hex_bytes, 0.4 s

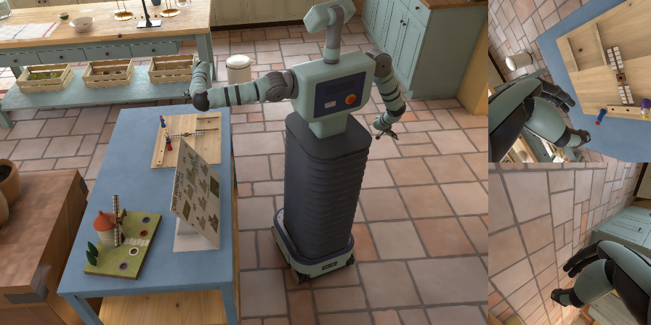R 821 1480 1732, 75 61 -26, 3 37 93, 30, tips 13 18 105, 17 61 105, 4 60 106. L -356 1041 1623, -79 60 -10, -36 -59 -72, 41, tips 12 -12 105, 18 -66 106, 3 -66 105. Base. Camera 2134, -4 68 73, 100 6 0

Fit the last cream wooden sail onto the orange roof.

8017F77F6800800800A0D8008008008008008008008008008048098108008008007E080080080080080080080080080085973D78A
